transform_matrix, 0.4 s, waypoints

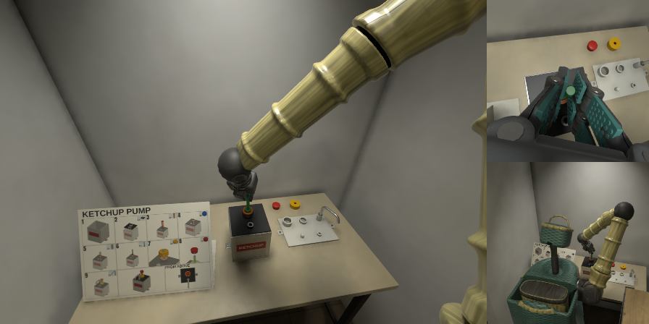R 631 -105 267, 49 -24 -84, -44 -90 -1, 10. Camera 139 -14 695, 85 -13 -51, -15 -99 0
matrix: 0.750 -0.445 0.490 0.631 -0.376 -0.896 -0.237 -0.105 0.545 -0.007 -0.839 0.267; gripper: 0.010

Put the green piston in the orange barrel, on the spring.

matrix: 0.750 -0.444 0.491 0.631 -0.375 -0.896 -0.237 -0.105 0.545 -0.006 -0.838 0.226; gripper: 0.000
